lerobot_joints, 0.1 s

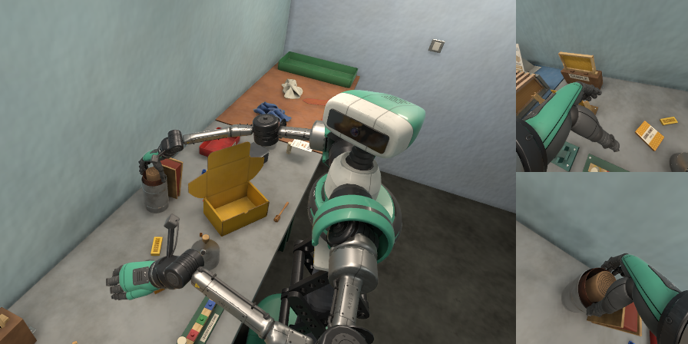R joints 83 15 -91 38 -119 53 -132, 718 -172 172, 0 1 -100, 97 -23 0, 84, tips 15 -1 125, 21 98 126, 4 97 125, -12 98 122, -28 99 105. L joints 39 88 -31 110 82 -52 58, 506 360 338, 20 -47 -86, -92 -40 1, 96, tips 15 12 123, 21 -105 124, 4 -106 125, -13 -107 122, -29 -105 102. Torso joints 376. Base. Camera 210 807 1085, 7 -77 -63, -98 -18 10
{"right_j1.pos": 82.6, "right_j2.pos": 14.8, "right_j3.pos": -90.9, "right_j4.pos": 38.1, "right_j5.pos": -119.0, "right_j6.pos": 53.1, "right_j7.pos": -132.3, "right_grip.pos": 87, "right_thumb_x.pos": 15.0, "right_thumb_y.pos": -1.4, "right_thumb_z.pos": 125.4, "right_index_x.pos": 21.0, "right_index_y.pos": 97.6, "right_index_z.pos": 125.8, "right_middle_x.pos": 3.8, "right_middle_y.pos": 97.0, "right_middle_z.pos": 125.1, "right_ring_x.pos": -12.5, "right_ring_y.pos": 98.5, "right_ring_z.pos": 121.9, "right_little_x.pos": -27.6, "right_little_y.pos": 98.8, "right_little_z.pos": 105.3, "left_j1.pos": 38.9, "left_j2.pos": 88.0, "left_j3.pos": -30.6, "left_j4.pos": 109.9, "left_j5.pos": 81.8, "left_j6.pos": -51.6, "left_j7.pos": 57.9, "left_grip.pos": 100, "left_thumb_x.pos": 15.0, "left_thumb_y.pos": 12.4, "left_thumb_z.pos": 122.9, "left_index_x.pos": 20.6, "left_index_y.pos": -105.3, "left_index_z.pos": 124.2, "left_middle_x.pos": 3.9, "left_middle_y.pos": -106.1, "left_middle_z.pos": 125.5, "left_ring_x.pos": -12.8, "left_ring_y.pos": -106.8, "left_ring_z.pos": 122.1, "left_little_x.pos": -28.5, "left_little_y.pos": -104.7, "left_little_z.pos": 102.1, "t1.pos": 375.8, "forward.pos": 0.0, "left.pos": 0.0, "turn_left.pos": 0.0}

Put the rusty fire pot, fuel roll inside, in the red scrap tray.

{"right_j1.pos": 82.0, "right_j2.pos": 14.3, "right_j3.pos": -91.0, "right_j4.pos": 37.2, "right_j5.pos": -119.2, "right_j6.pos": 52.3, "right_j7.pos": -132.3, "right_grip.pos": 84, "right_thumb_x.pos": 15.1, "right_thumb_y.pos": -0.5, "right_thumb_z.pos": 124.9, "right_index_x.pos": 21.0, "right_index_y.pos": 97.2, "right_index_z.pos": 126.1, "right_middle_x.pos": 4.2, "right_middle_y.pos": 96.7, "right_middle_z.pos": 125.1, "right_ring_x.pos": -12.5, "right_ring_y.pos": 98.8, "right_ring_z.pos": 121.9, "right_little_x.pos": -27.5, "right_little_y.pos": 98.6, "right_little_z.pos": 105.3, "left_j1.pos": 38.9, "left_j2.pos": 88.0, "left_j3.pos": -30.6, "left_j4.pos": 109.9, "left_j5.pos": 81.8, "left_j6.pos": -51.6, "left_j7.pos": 57.9, "left_grip.pos": 100, "left_thumb_x.pos": 14.8, "left_thumb_y.pos": 12.3, "left_thumb_z.pos": 122.9, "left_index_x.pos": 20.7, "left_index_y.pos": -105.0, "left_index_z.pos": 123.8, "left_middle_x.pos": 4.0, "left_middle_y.pos": -106.2, "left_middle_z.pos": 125.5, "left_ring_x.pos": -12.7, "left_ring_y.pos": -106.8, "left_ring_z.pos": 122.1, "left_little_x.pos": -28.1, "left_little_y.pos": -104.2, "left_little_z.pos": 103.0, "t1.pos": 375.8, "forward.pos": 0.0, "left.pos": -0.1, "turn_left.pos": 0.0}
